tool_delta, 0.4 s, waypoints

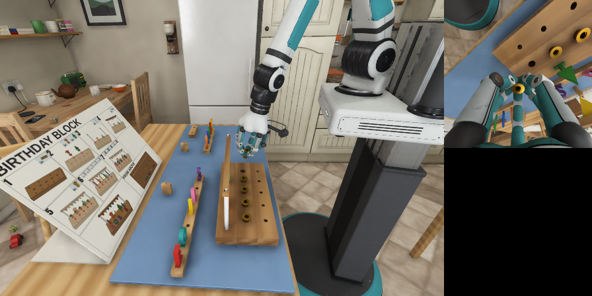R 78 377 615, -21 98 2, -98 -21 5, 12, tips 0 -14 147, 13 -4 147, 8 11 147, -9 11 147, -13 -4 147. Base. Camera 473, -1 51 86, 100 2 0

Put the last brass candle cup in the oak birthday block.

R542505522500501500488t500504498i493500496m497496497r504496497l507501497 B500500500
